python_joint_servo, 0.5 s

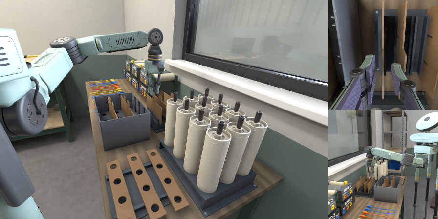R joints -25 105 80 91 74 99 72, 713 -202 142, -1 0 -100, 63 -77 0, 24. Torso joints 605. Base. Camera -2 -407 403, 88 18 -44, 22 -97 5
arm.servo_j([-0.437, 1.831, 1.402, 1.593, 1.298, 1.730, 1.256])
arm.gripper.move(0.024)
torso.move(0.605)
base.move(0.000, 0.000, 0.000)

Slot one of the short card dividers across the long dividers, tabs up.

arm.servo_j([-0.448, 1.806, 1.422, 1.621, 1.322, 1.702, 1.247])
